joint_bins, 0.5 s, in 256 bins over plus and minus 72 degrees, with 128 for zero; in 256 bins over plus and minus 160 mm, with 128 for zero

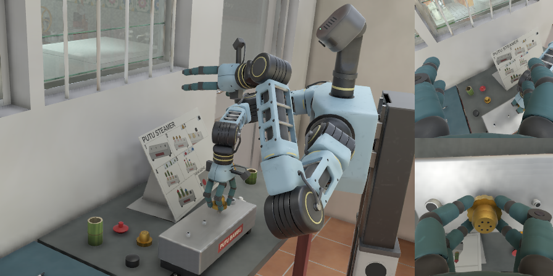R joints 74 11 -88 103 -105 92 -160, 357 45 136, 0 0 -100, 32 95 0, 25, tips 19 -19 129, 19 22 130, -19 22 130, -19 -20 130. L joints 29 72 27 140 -78 71 -81, 382 196 535, 73 -60 -33, -68 -71 -20, 112, tips 19 66 131, 19 -66 131, -19 -66 131, -19 66 131. Torso joints 738. Base. Camera 119 1395 826, 20 -92 -33, -97 -23 7

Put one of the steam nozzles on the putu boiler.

126 128 126 126 126 126 135 23 128 128 128 128 128 128 128 128 128 128 128 128 128 128 128 128 128 128 128 255 128 128 128 128 128 128 128 128 128 128 128 128 128 128 128 128
